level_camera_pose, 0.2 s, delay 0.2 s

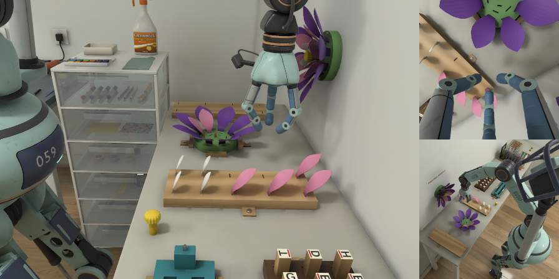R 130 252 596, 0 100 0, 94 0 34, 32, tips 0 -24 146, 21 12 147, -21 12 146. Base. Camera 365, 1 44 90, 100 -3 0
R533563399500600500594500534032t500500500i500500500m500500500 B500500500

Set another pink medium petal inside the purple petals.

R550564386500600500600500500032
